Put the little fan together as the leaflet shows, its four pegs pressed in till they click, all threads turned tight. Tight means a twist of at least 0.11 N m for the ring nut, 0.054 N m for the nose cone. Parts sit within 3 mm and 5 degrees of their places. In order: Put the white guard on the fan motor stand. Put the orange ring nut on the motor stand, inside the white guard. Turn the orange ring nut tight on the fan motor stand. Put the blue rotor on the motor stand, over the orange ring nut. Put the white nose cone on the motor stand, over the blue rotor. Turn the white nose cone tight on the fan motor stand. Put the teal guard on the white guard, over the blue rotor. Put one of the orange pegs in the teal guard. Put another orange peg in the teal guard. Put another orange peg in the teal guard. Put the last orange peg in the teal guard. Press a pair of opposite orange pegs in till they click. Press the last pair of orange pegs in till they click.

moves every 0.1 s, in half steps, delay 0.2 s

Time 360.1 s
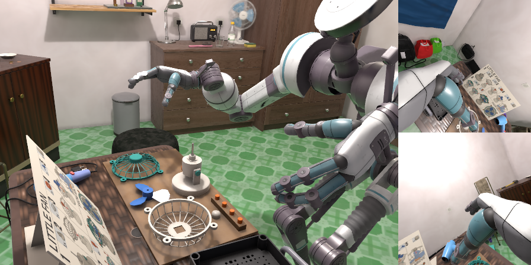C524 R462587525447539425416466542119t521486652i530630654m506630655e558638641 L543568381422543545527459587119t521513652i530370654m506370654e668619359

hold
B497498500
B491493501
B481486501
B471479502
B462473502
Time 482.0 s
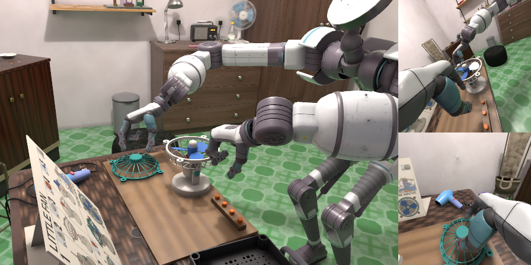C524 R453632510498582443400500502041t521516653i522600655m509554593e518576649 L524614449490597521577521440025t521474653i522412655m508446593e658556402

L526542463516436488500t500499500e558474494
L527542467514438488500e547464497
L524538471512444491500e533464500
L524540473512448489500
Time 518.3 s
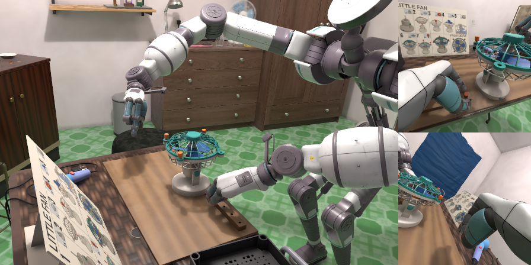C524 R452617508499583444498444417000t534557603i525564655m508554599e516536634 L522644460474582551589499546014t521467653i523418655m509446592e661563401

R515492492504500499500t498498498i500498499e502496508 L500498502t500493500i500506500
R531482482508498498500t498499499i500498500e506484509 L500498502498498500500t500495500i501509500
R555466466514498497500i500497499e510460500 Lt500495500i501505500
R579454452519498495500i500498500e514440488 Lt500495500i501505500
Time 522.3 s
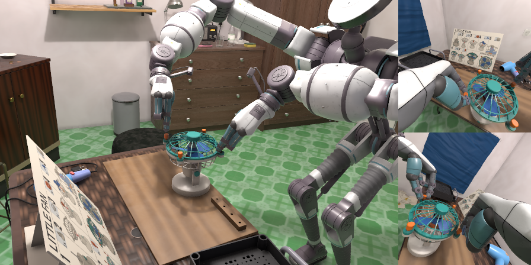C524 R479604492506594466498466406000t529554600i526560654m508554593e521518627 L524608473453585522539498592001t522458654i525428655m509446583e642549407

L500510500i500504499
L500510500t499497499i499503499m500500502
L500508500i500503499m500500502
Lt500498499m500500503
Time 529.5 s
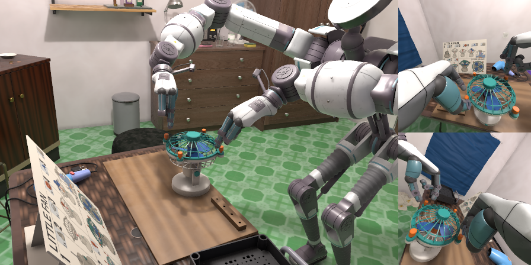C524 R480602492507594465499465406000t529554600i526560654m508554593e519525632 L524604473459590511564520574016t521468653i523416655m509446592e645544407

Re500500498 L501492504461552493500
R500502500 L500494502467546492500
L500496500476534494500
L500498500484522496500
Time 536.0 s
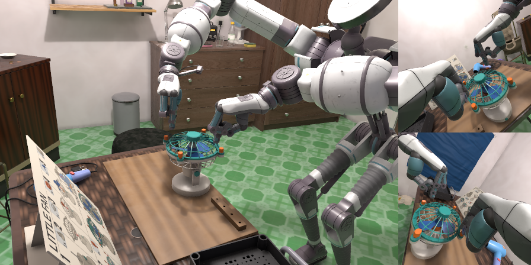C524 R487603495501594466483467407000t529555600i526560654m508554593e526508632 L516602469466594497592533523000t530446600i526441653m508446593e649537407

R596498538498552500500e528472547 L411498458500522502500e463488515
R579508536500546500500e504514550 L422500466500520502500
R559512531502534500500e491536539 L439508476500516502500
R535512516500520500500e485538524 L461508485
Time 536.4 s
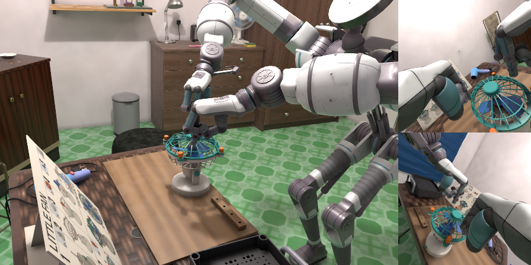C524 R505601503488594467452465420000t529555600i526560654m508554593e532501641 L499601462467594503594533509000t530446600i526441653m508446593e642534410

R516514504e485532514 L485514491
R504510499500502500500e491518504 L497510497
Re496508501
L500502500500502500500
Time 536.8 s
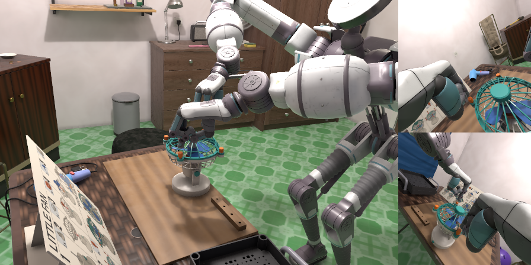C524 R510604505485594468444465424000t529555600i526560654m508554593e529507645 L494603460466594504594534505000t530446600i526441653m508446593e639534411

R500500500
L500500500500500500500
hold
hold
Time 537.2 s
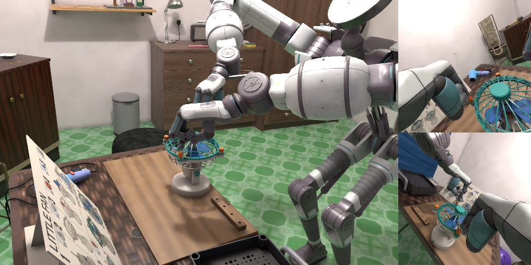C524 R510604505485594468444465424000t529555600i526560654m508554593e529508645 L494603460466594504594534505000t530446600i526441653m508446593e639534411

R500504500e497508503 L500504500
R500508500502500500500e493518504 L501508498
R500514500e489526505 L500512498
R498514500e489526507 L500514500
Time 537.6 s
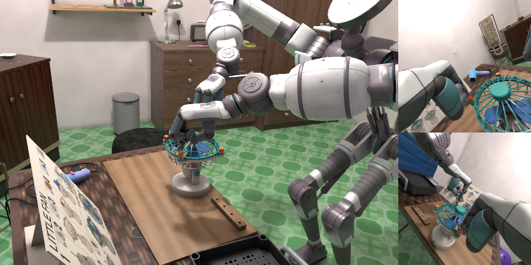C524 R510604505485594469444466424000t529555600i526560654m508554593e528509645 L494604460466594504594534505000t530446600i526441653m508446593e639535411

R500514500e488530509 L500514502
R500514500e488534509 L500516502
R502518500e487534507 L500518502i499498501
R500522500e488534509 L500522500
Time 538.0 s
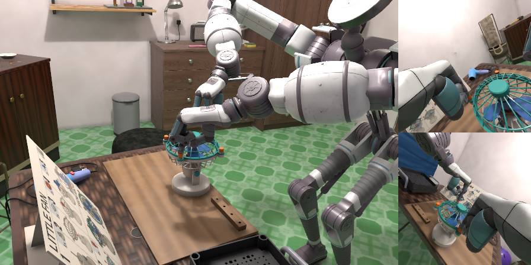C524 R510606505485594469444466424000t529555600i526561654m508554593e526515646 L494606460466594504594534505000t530446600i526441654m508446593e639536410

R498526500i500498499e487536507 L500526498
R496530501e488536509 L498530499i500501500
R496530501e489534507 L498530499
R496530499i499499500e490530502 L498532499i500503499
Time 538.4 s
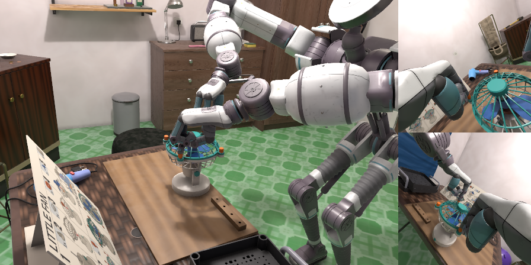C524 R510607505484593468445465424000t529555600i526561654m508554593e524520648 L494607460465594505594535505000t530445600i525438654m508446593e639538410

Li500503499
Ri500499500 Li500503499
Ri500497499 Li500504499
hold
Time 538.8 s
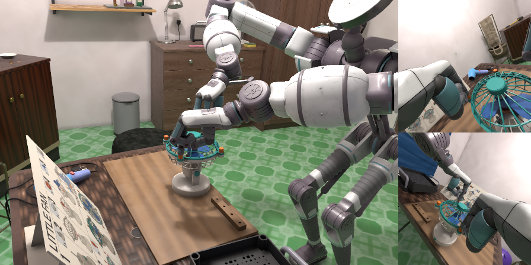C524 R510608505485593468445465425000t529555600i525562654m508554593e524523649 L495608460465594504594535505000t530445600i525438654m508446593e639539410

Li501505498
Ri500496498
hold
Ri500495498 Li500503499
Ri500499500 L498522499i500504499
R498518500e496510501 L498518499i500503499
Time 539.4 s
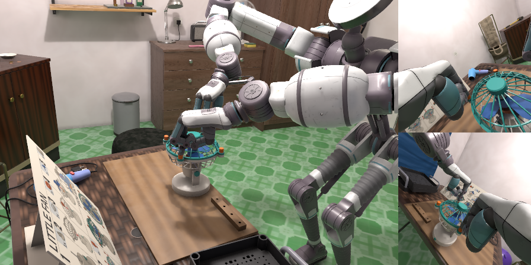C524 R510608505485593468445465425000t529555600i525562654m508554593e524523649 L494608460465594505594535505000t530446600i526440654m508446593e638539410

R498514500i500496499e495518505 L498514499i501504499
R498506499i501493498e496518507 L498508499
R498498499e498514507 L498500499i501505498
R498490499i501493498e500506508 L500490498
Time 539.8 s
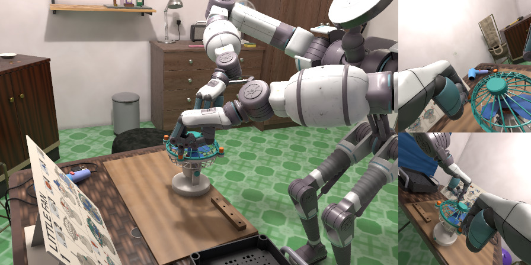C524 R510608505485594468444466424000t529555600i526561654m508554593e523525651 L494608460465594505594534505000t530446600i526440654m508446593e638538410

R500482500e502502508 L502482500
R500476502i500498499e503502512 L506476501i500501500
R500474508499500502500i500501500e504510517 L514474499500500502500i500499501
R494472524495500505500i499503501e508536548 L534474498499500504500
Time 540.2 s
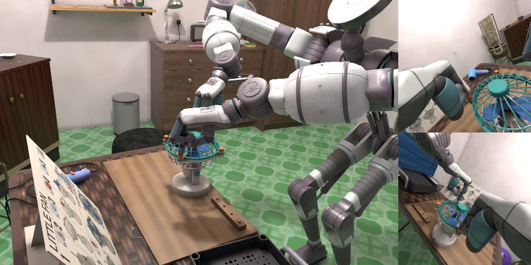C524 R510606505485594469444466424000t529554600i526556652m508554593e524526652 L494605460466594505594534505000t529447600i526442653m508446593e639535410

R488470544492500510500i499503501e513566579 L561474495498500509500i500499500
R480466571487502515500e528582604 L591474492495498514500
R476464588482504521500e546570621 L613474491494498518500i500501500
R477468590482504521500e556554610 L630476491495498520500
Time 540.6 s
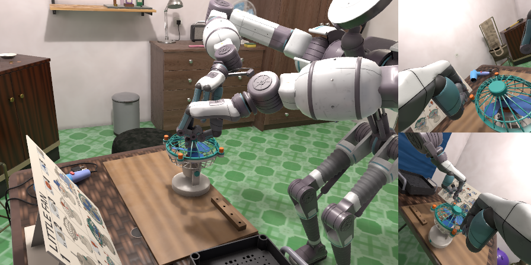C524 R508599511480592466446461426000t529555600i526559653m508554593e527537666 L503600459462592503592538505000t530445600i526441653m508446593e652537406

R480474577484502518500i500499500 L635476489495498520500i499500500
R484482553488502511500 L625480488496498517500
R490490533494502508500i500500501 L602482489497498513500e622534495
R495496514 L573490495498500509500e587520501
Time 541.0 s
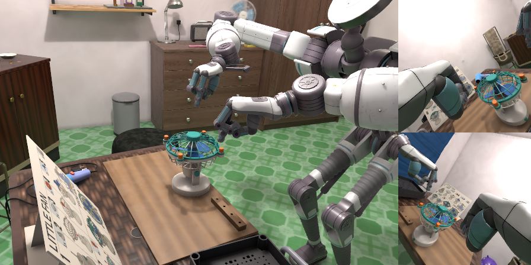C524 R502592528468584456451445432000t529555600i526560654m508554593e537547686 L528594457449586498586551505000t530446600i526440654m508446593e681548401

L545494497498500507500
L520500499
hold
hold
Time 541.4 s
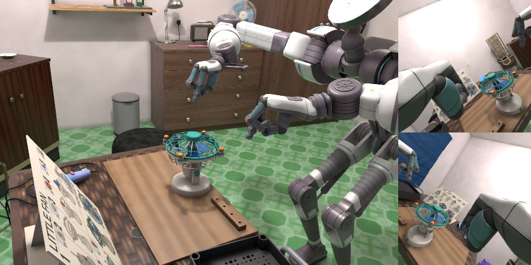C524 R501591530466582454452443434000t529555600i526560654m508554593e538548688 L542591456443582496582557504000t530446600i526440654m508446593e694551401

hold
hold
Lt500499509i499490503m500500505
Lt497509534i497468505m499498524
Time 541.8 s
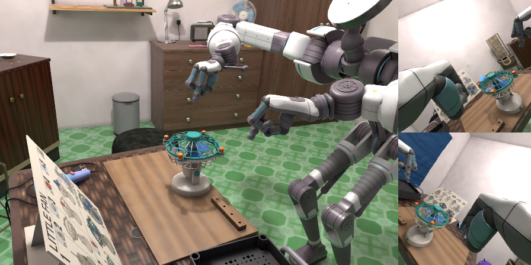C524 R501591530466582455451443434000t529555600i526560654m508554593e538548688 L542591456443582496582557504000t530446600i526440654m508446593e694551401

Lt494538552i499447503m498472550
Lt493560541i503449499m498433553
Lt495557517i503461495m499437533
Lt498533501i503478495m500459509
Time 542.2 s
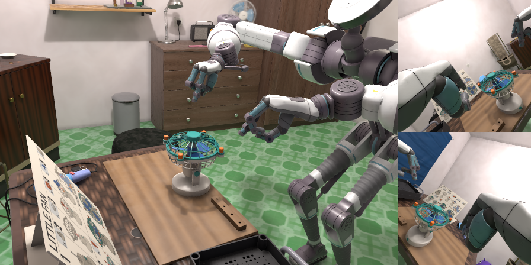C524 R501591530466582455451443434000t529555600i526560654m508554593e538548688 L542591456443582496582557504054t524479652i525392658m506418645e694551401

Lt499514498i504487497m500479500
Lt500505499i503493498m500489500
hold
Rt500500503i499503501m500500501
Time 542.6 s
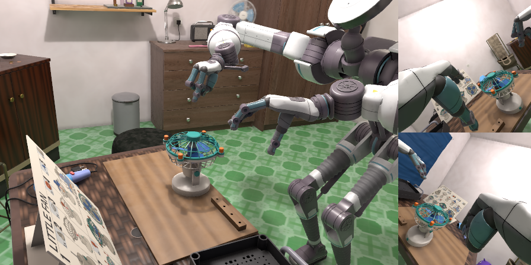C524 R501591530466582455451443434000t529555600i526560654m508554593e538548688 L542591456443582496582557504119t521513652i529371654m506371655e694551401

Rt499498520i498520505m499501514
Rt496478546i499543505m498512538
Rt493444548i502555500m498547555
Rt494439530i505548495m498571544
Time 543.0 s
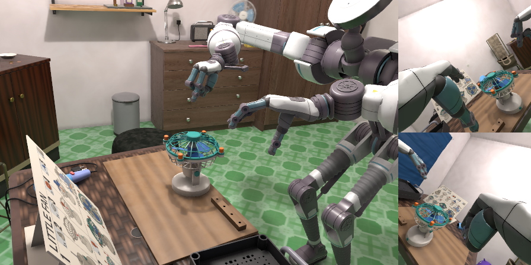C524 R501591530466582455451443434000t528551623i524580658m508555611e538548688 L542591456443582496582557504119t522514652i530370653m506370655e694551401

Rt497455507i505530495m500552522
Rt499480498m500529502
Rt500492498m500513499
hold
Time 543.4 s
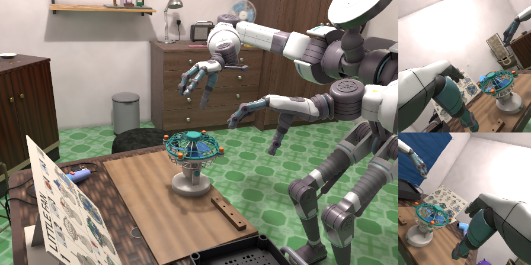C524 R501591530466582455451443434115t522490653i529627654m506621655e538548688 L542591456443582496582557504119t522514652i530370653m506370655e694551401

hold
hold
hold
hold
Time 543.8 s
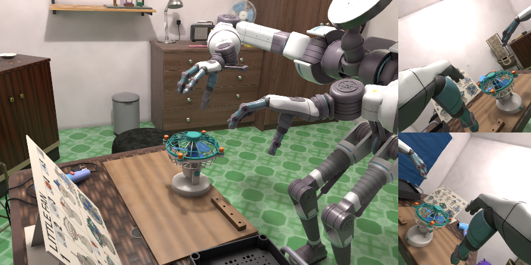C524 R501591530466582455451443434119t522486652i530630653m506630654e538548688 L542591456443582496582557504119t522514652i530370653m506370655e694551401

hold
hold
hold
hold
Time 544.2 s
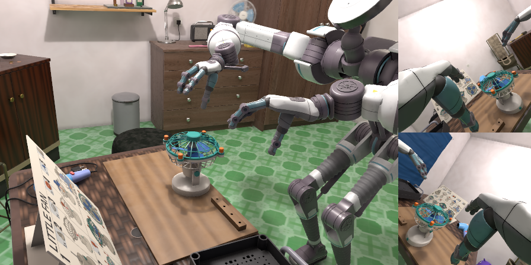C524 R501591530466582455451443434119t522486652i530630653m506630654e538548688 L542591456443582496582557504119t522514652i530370653m506370655e694551401

hold
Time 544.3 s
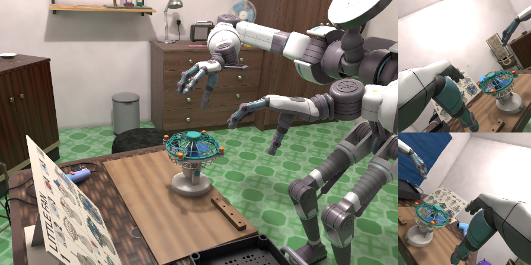C524 R501591530466582455451443434119t522486652i530630653m506630654e538548688 L542591456443582496582557504119t522514652i530370653m506370655e694551401

hold
hold
hold
hold
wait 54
done
